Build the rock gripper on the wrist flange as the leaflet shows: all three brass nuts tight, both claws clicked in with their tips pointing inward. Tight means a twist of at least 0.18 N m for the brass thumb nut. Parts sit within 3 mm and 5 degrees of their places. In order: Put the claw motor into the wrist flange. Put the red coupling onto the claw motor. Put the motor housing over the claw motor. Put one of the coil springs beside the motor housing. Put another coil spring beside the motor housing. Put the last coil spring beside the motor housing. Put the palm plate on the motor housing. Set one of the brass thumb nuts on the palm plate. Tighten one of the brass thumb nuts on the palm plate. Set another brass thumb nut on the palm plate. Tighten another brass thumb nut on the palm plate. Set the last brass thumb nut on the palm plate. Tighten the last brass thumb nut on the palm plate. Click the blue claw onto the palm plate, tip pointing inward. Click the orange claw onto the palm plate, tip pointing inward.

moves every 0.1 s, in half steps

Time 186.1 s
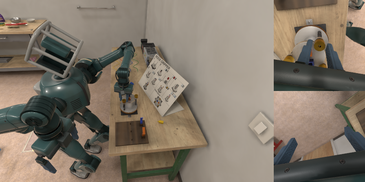C541 R442625308499600500529500596110e371592304 L484672421500600500401500511032e488616496

L500500500500374500500
L500500500502374500500e488474497
L500500500502372500500
L500498500500372500500
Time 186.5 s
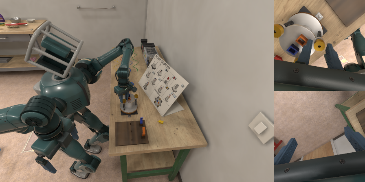C541 R442625308500600500529500596110e371592304 L484672421500600500430500429032e486611495

L500500500500374500500e484470499
L500500500500376500500
L500498500502374500500
L500500500502376500500e484470493
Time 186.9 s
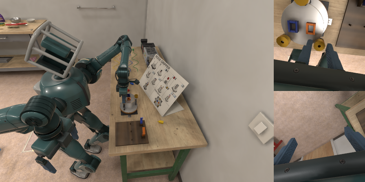C541 R442625308499600500529500596110e371592304 L484672421500600500512500401032e483605495

L500500500500374500500
L500500500500392500482
L500500500500474500500e494492498
L500500500500566500500
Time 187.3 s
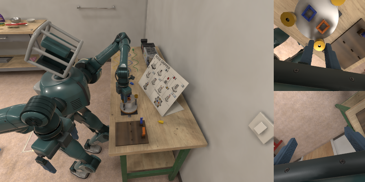C541 R442625308499600500529500596110e371592304 L484672421500600500553500415025e480600494

L502500500500616500500
L502500500498626500500e518530507
L502500500498624500500
L502500500498626500500
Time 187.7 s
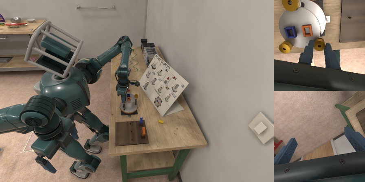C541 R442625308500600500529500596110e371592304 L484672421500600500468500405025e483606495

L502500500498626500500
L502500500498626500500e512526503
L500500500498626500500
L500500500498626500500
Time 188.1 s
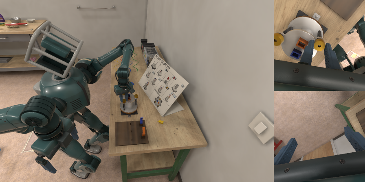C541 R442625308500600500529500596110e371592304 L484672421500600500406500467025e486612496

L500500500498626500500e510522503
L500500500498626500500
L500500500498626500500
L500500500500626500500
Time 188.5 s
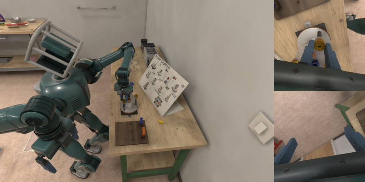C541 R442625308499600500529500596110e371592304 L484672421500600500415500553025e489617496

L500500500500626500500e508520499
L500498500498624500500
L500498500498624500500
L500498500498626500500e508522499
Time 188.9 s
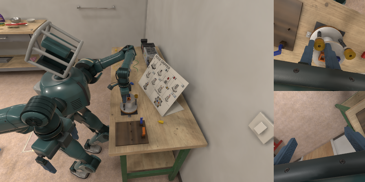C541 R442625308499600500529500596110e371592304 L484672421500600500488500599025e491622496

L500498500498626500500
L500498500498626500500e506518500
L500498500498626500500
L500498500498626498500
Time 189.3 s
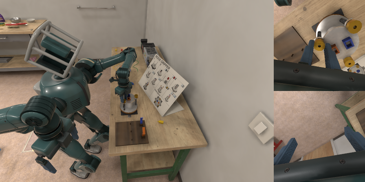C541 R442625308499600500529500596110e371592304 L484672421500600500570500571025e492626495

L500498500498626500500e504516496
L500498500500618500500
L500498500500576500500
hold
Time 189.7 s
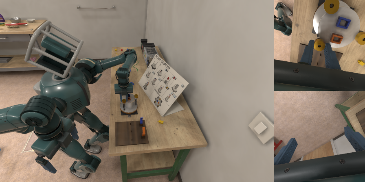C541 R442625308499600500529500596110e371592304 L484672421500600500599500512025e493630494

hold
hold
L500498500500450500510
L500498500500400500507e494480504
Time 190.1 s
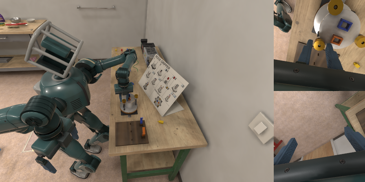C541 R442625308499600500529500596110e371592304 L484672421500600500594500533035e493630494

L500500500502376500500
L500500500502374500500
L500502500500374500500e494480504
L500500500500376500500
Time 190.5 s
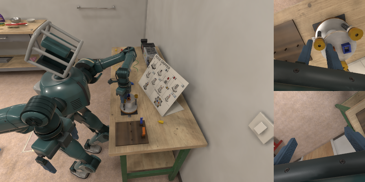C541 R442625308499600500529500596110e371592304 L484672421500600500532500595032e492625495

L500500500500376500500
L500500500500376502500e492480503
L500500500500376500500
L500500500502374500500e490474501
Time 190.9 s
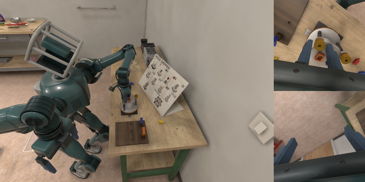C541 R442625308499600500529500596110e371592304 L484672421500600500447500585032e490621496

L500500500502374500500
L500498500500374500500
L500500500500374500500e490476503
L500500500500376500500
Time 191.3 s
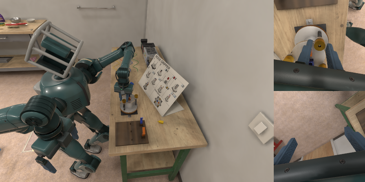C541 R442625308499600500529500596110e371592304 L484672421500600500401500510032e488616496

L500500500500376500500
L500500500500376500500e488474499
L500500500500374500500
L500498500502390500482
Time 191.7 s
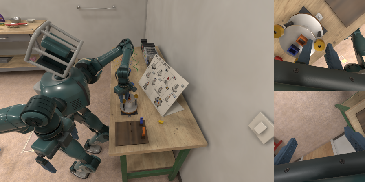C541 R442625308499600500529500596110e371592304 L484672421500600500429500430032e486611496

L500500500500472502500
L500500500500566500500e506510502
L500500500498616500500
L500500500500626500500
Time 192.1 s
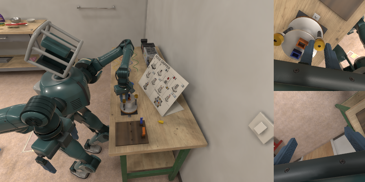C541 R442625308500600500529500596110e371592304 L484672421500600500406500466025e487612496

L500500500498626500500e510526501
L500500500498626500500
L500500502498628500500
L502500502500628500500e510522499
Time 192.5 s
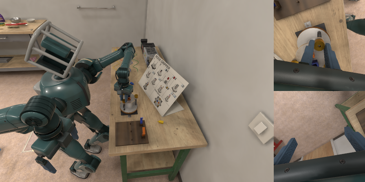C541 R442625308500600500529500596110e371592304 L484672421500600499415500552024e489618496

L502500500500628500500
L502500500500622498500
L500500500498596500500e504514498
L500500500500456500500
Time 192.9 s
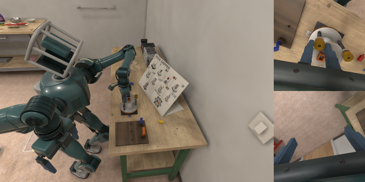C541 R442625308499600500529500596110e371592304 L484672421499600500468500595025e491622496

hold
hold
hold
hold
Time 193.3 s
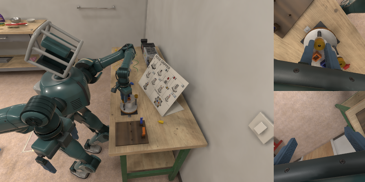C541 R442625308499600500529500596110e371592304 L484672421500600500438500578025e490620496

L500500500500546500500
L500500500500592500500
L500500500500616502500e508520497
L500500500500616500500
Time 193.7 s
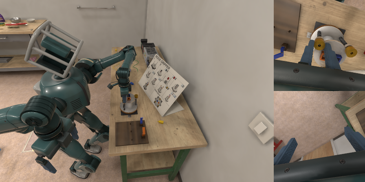C541 R442625308499600500529500596110e371592304 L484672421499600500495499600024e491623495

L498500500498616500500
L498502500498612500500e504514500
L500502500500574500500
L500502500500530500500
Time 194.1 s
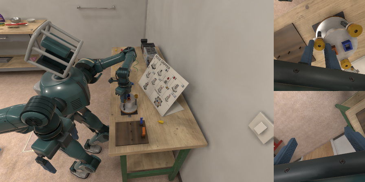C541 R442625308500600500529500596110e371592304 L484672421500600500554500584025e492626495

hold
hold
L500500500500528500500
L500500500500550500500
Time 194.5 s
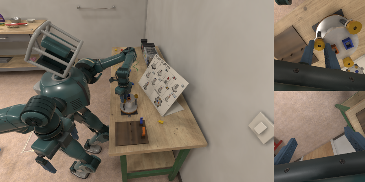C541 R442625308499600500529500596110e371592304 L484672421500600500565500576024e492626495

L500500500498540500500
hold
L500500500500504500500
hold
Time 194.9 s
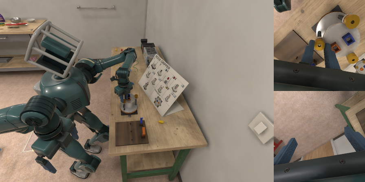C541 R442625308499600500529500596110e371592304 L484672421500600500573500569023e492627495

L500500500500502500510
L500500500500502500509
hold
hold
L500498500
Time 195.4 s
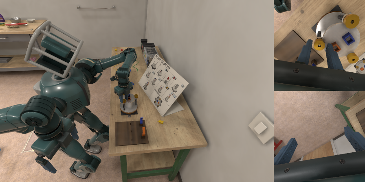C541 R442625308499600500529500596110e371592304 L484672421500600500573500568032e492627495

L500478502500496500500
L500458506500488500500
L499464518500468500500
L498482528500446500500
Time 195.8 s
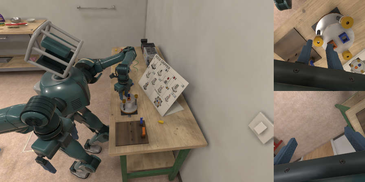C541 R442625308499600500529500596110e371592304 L484666422500600500566500575032e491625496

L497496536502432500500e481488537
L495500538502428500500e479490539
L495502536500430500500e479494539
L495504536500430500500e479498539
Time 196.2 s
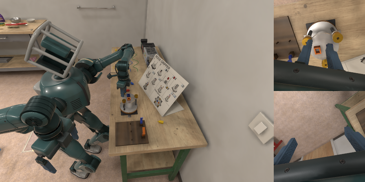C541 R442625308499600500529500596110e371592304 L483666430500600500521500598032e487623504

L497504536502430500500e479498537
L497502536502430500500e477498534
L497502534500434500500
L496504530500442500500
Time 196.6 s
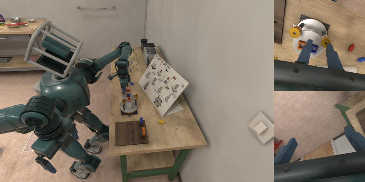C541 R442625308499600500529500596110e371592304 L482666437500600500472500596032e482623512

L496514522500458500500
L499526514502476500500
L500530506502488502500
L500524502
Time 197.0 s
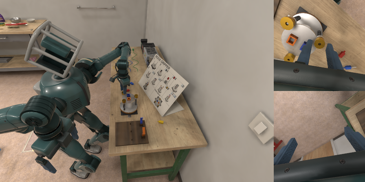C541 R442625308499600500529500596110e371592304 L482671440499600500452499588032e481625515

L500512500500500500500
L500504500
hold
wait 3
L500502500
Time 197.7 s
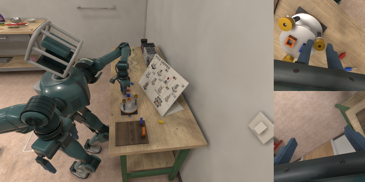C541 R442625308499600500529500596110e371592304 L482672440499600500452499588032e481626515

hold
hold
hold
L500500500498548500482
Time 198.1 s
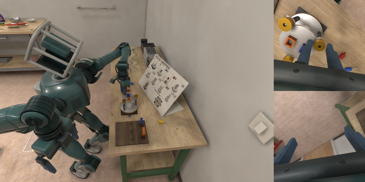C541 R442625308499600500529500596110e371592304 L482673440499600500452499588032e481626515

L500500500498594500500e502508500
L500500500498616500500
L502500498500618500500
L502500498500618500500e506510496
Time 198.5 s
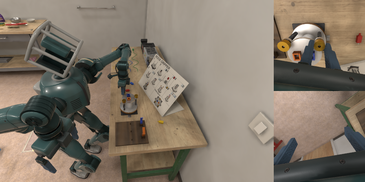C541 R442625308499600500529500596110e371592304 L482673441499600500524500597024e482628515

L500500498498618500500
L500500498498620500500
L500500500498612500500e502508498
L500500500498574500500
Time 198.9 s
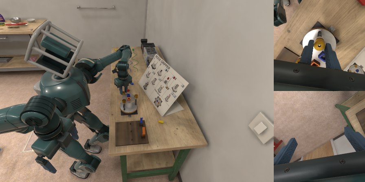C541 R442625308499600500529500596110e371592304 L482673440500600500588500548026e483631514

L500500500500530500500
L500500500
hold
L500500500500504500500
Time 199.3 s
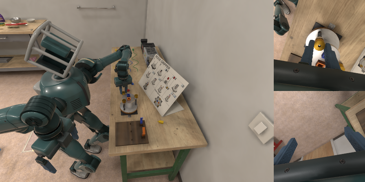C541 R442625308499600500529500596110e371592304 L482673440500600500593500536024e483631514

L500500500500526500500
L500500500498546500500
L500500500498536500500
L500500502500518500500
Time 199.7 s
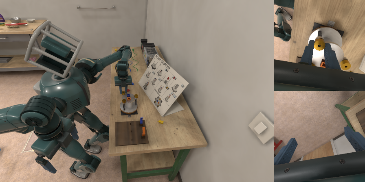C541 R442625308499600500529500596110e371592304 L482673440500600500599500516024e483632514

hold
hold
L500500500500502500510
L500500500500502500508
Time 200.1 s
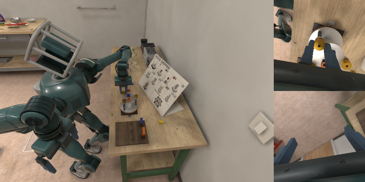C541 R442625308499600500529500596110e371592304 L482673440500600500599500514026e483632514

hold
hold
L500496500
L502478498500498500500
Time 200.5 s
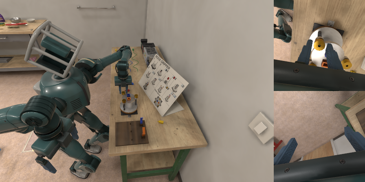C541 R442625308499600500529500596110e371592304 L482672440500600500599500513032e483632514

L504460494500490500500
L511466481500466500503
L518484471502444500500e514476471
L525498466502432500500e514476467
